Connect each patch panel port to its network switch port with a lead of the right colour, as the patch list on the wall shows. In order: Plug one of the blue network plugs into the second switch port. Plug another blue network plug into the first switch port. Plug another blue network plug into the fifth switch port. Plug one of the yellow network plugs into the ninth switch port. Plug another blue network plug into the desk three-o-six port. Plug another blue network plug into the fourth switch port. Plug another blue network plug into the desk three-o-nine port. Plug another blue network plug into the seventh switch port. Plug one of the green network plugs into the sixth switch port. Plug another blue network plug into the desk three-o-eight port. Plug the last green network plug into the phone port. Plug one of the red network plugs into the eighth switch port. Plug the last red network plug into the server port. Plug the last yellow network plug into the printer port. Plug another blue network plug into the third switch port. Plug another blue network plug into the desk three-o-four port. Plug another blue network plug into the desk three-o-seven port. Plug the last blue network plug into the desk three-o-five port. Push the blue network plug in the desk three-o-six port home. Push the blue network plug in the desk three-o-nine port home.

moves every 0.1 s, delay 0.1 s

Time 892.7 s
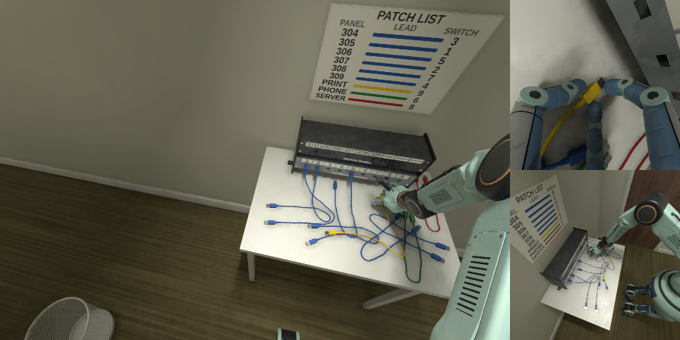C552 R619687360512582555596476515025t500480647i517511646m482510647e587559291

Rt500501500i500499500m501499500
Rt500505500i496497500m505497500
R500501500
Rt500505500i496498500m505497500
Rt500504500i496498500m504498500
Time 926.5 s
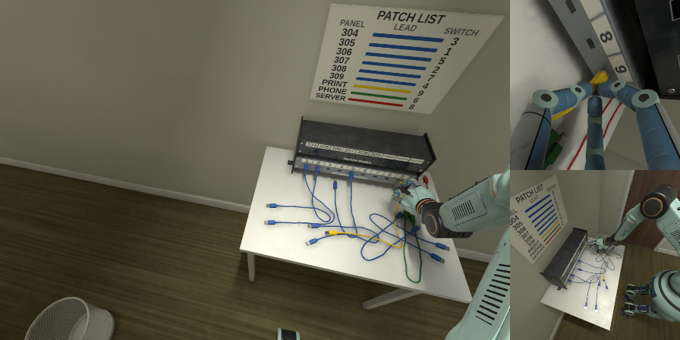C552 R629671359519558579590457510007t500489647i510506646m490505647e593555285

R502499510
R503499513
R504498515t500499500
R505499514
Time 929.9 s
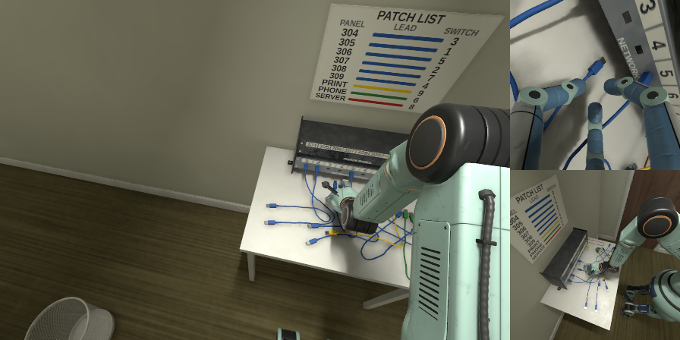C552 R574679361516565574592462513026t500479647i518510646m482511646e561553297

R504511523499499500500
R504512524
R503513518
R502512511
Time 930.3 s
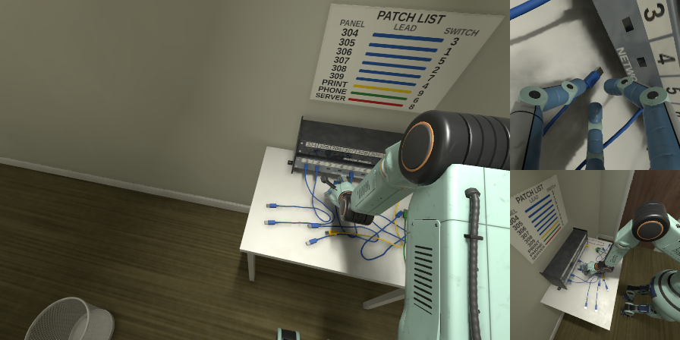C552 R576684370516566573592462514026t500479647i518510646m482511646e562559301

R502510508
R501509506
R501506504m500499501
hold
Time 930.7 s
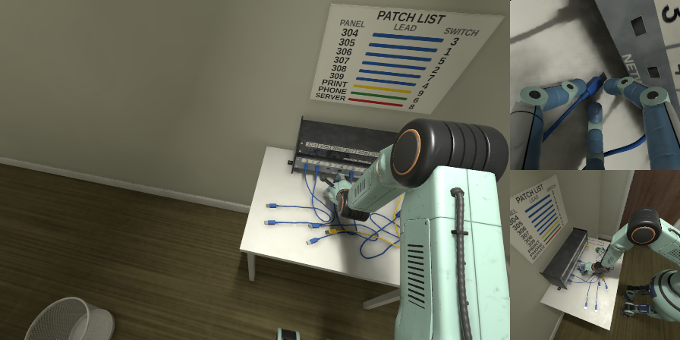C552 R576688374516566574592462514024t500481646i518510646m482511646e562563303

Rm500499501
R500503500t500497501
hold
Rt500496501
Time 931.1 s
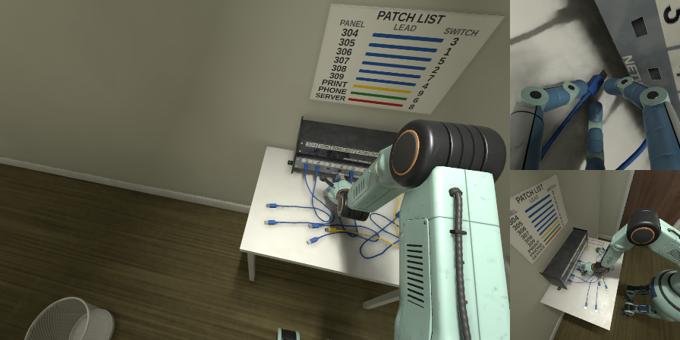C552 R576688374516566574592462514023t500482646i518510646m484510647e562563303

Rt500502501i496498500m504496500
hold
R500503500i496498500m504497500
R501503500t500503501i496497500m503498500
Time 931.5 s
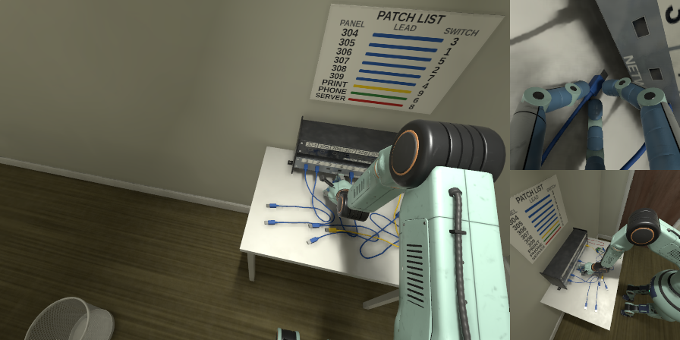C552 R576688374516566574592462514015t500485646i514509647m487508647e562563303

Rt500500501i498498499m503498499
Rt500503499i493496497m507496497
Rt500503498i493496496m508495496
hold
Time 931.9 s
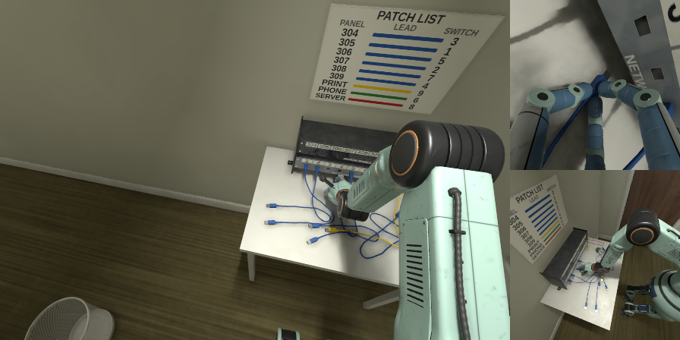C552 R576688374516566574592462514005t500489645i509505644m492505645e562564303

hold
hold
Rt500501500i499500500m503497498
Ri501501501m502498499
hold
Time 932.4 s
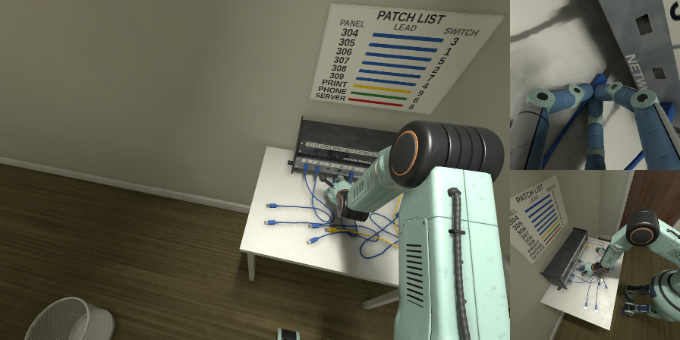C552 R576688374516566574592462514003t500489645i507504643m493505645e562564303

Ri499500500m503497498
Rt500502499i498499499m505496497
R500500500t500504499i496498498m506495496
R499499496t500503499i497499499m505496497
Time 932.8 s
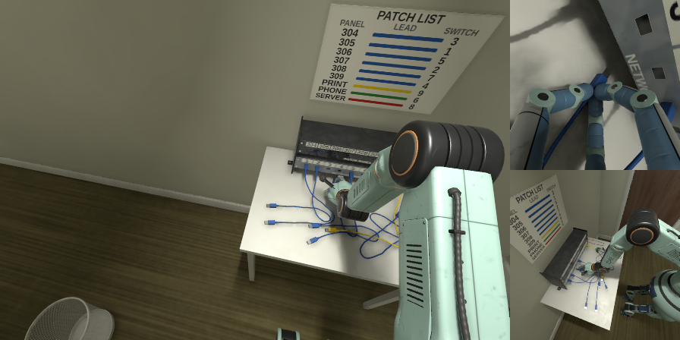C552 R576688374516566574592462514003t500489645i507504644m493505645e562563303

R498498492t500501500i500501501m502498499
R497498488i501501501
R497500486i501501501
R497500486
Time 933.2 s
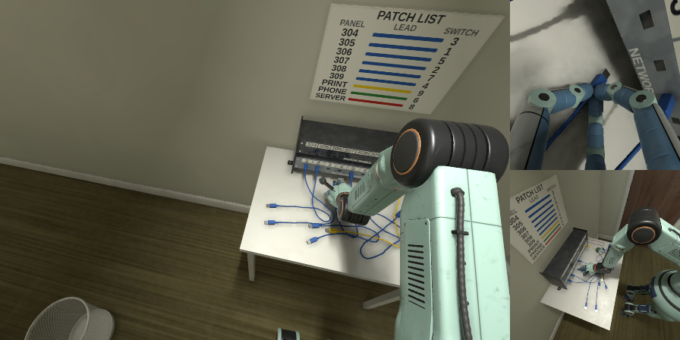C552 R575688369516566574592462514002t500489645i507504644m493505645e562562302

R497500487
R498500492t500498502i503502502m496502502
hold
hold
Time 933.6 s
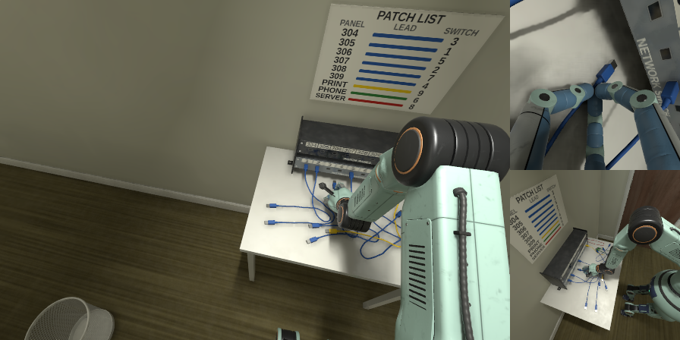C552 R574688365516566574592462514006t500488646i509505646m491505646e562561302

hold
R500498500t500498500i502501500m498501500
R500496500t500492500i508505500m492504500
hold
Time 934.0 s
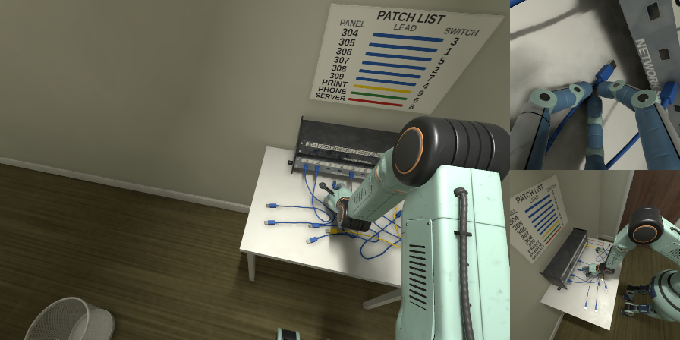C552 R574687365516566574592462514012t500485647i512507646m488507647e562560301

hold
Rm497502500
hold
R500500501
R501500505501499500500
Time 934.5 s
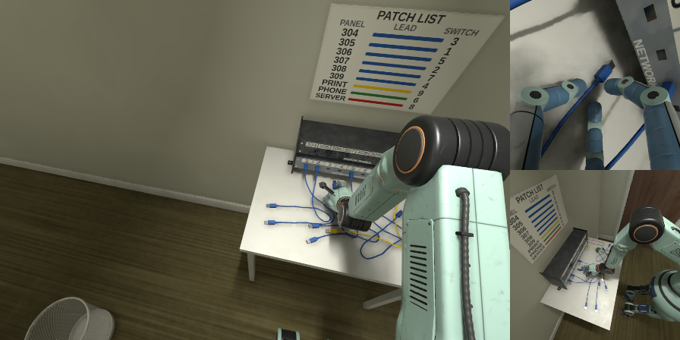C552 R574687365516566574592462514025t500480647i518511646m482510647e562560301

R501500509502499500500
R501499511502499500500
R501499512502499499500
R502500511
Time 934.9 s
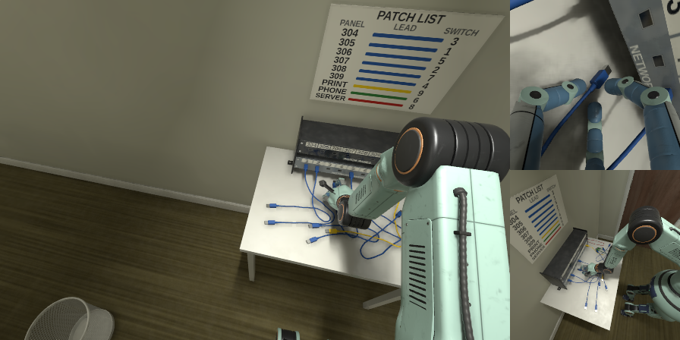C552 R575687369515564575591462514026t500480647i518511646m482510647e562562302

R502501510501499500500
R502502509
R502503508
R501502505
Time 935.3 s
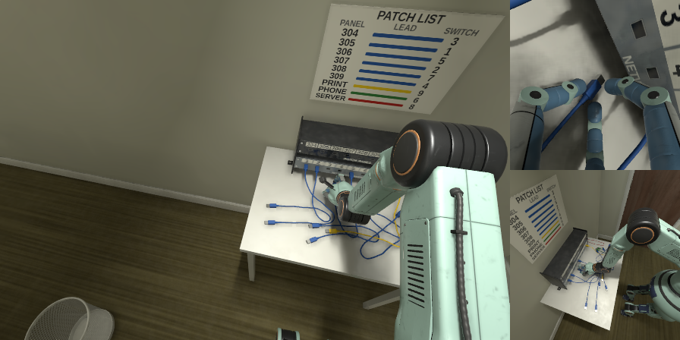C552 R576687374514563576591461515026t500480647i518511646m482510647e563564303

Rt500499500
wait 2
R500502500t500504500i496498500m504497500
R500504500
Rm504497500
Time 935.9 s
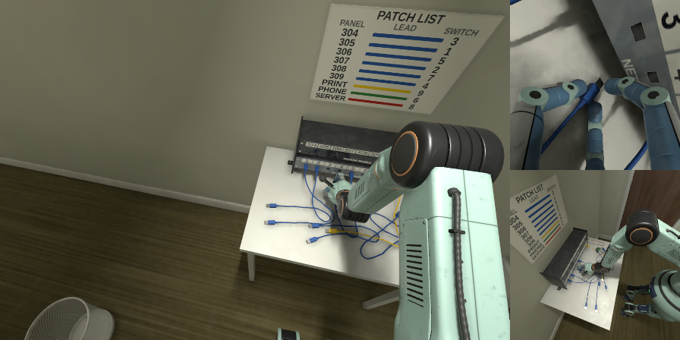C552 R576688375514563576591461515021t500483646i517510647m484510647e563564303

Rt500503501i496497500m504497500
Rt500499501i499499500m500499500
Rt500502499i496497498m504496497
R500501500t500505497i492495495m509493494
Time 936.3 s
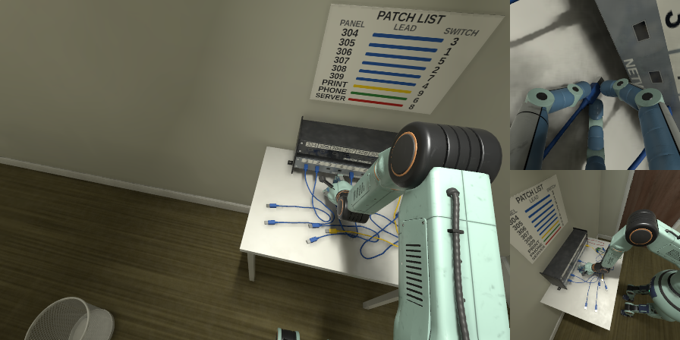C552 R576688375514563576591461515015t500486646i513508647m486509647e563565303

R500495498t500510494i486492491m516489490
R499486495t500514492i483491489m519487487
R498473489497501500500t500509495i494497496m511490493
R495465483494502501500t500509495i496498498m512489492
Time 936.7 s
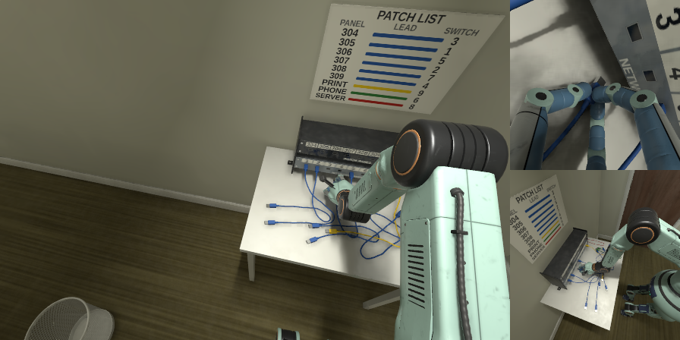C552 R575684373515564576591461515004t500487645i503502640m490509645e562558300

R492459482494502501500t500510495i496498498m513489491
R489455483494501501500t500512494i494497496m515488490
R485452487496501501500t500514493i492496495m517486488
R482452492i491495494m518486487
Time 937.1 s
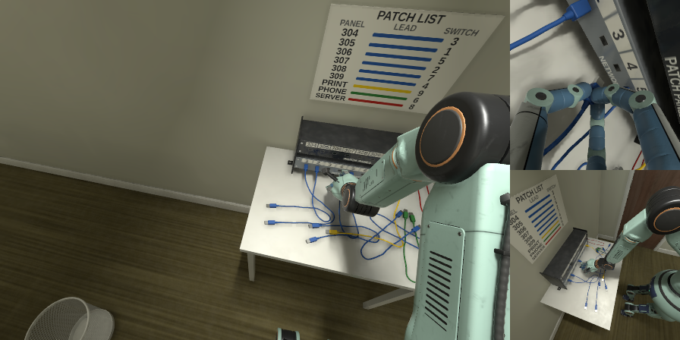C552 R572666365515570570592464516004t500487645i503502640m490509645e557539287

R481457500503500500500
R482464507508500499500
R489481515511500497500t500512494i494497497m515488490
R496496521512500497500t500509496i497499499m512489493
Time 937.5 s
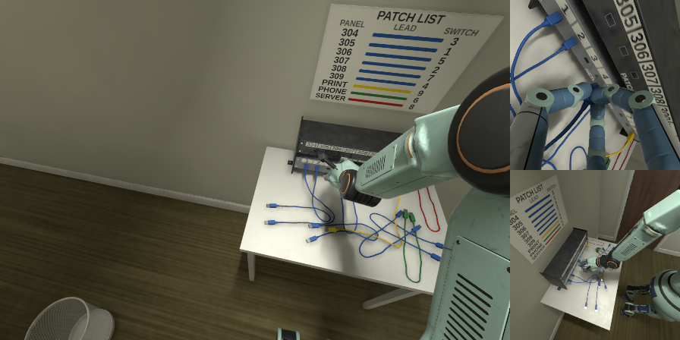C552 R564649366516564575592462513004t500487645i503501640m490509645e552531281

R501503521508500498500t500510495i496498498m513489492
R502502518
R502500510501500500500t500512494i494497496m515487489
Rt500514492i492496494m517486487
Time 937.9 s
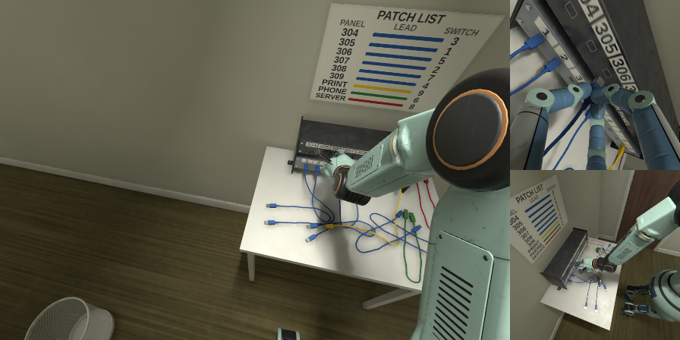C552 R564649375518557580591459509004t500487645i503501641m490510646e552535285

Ri491495494m518486487
R500500500
Rt500514492
hold
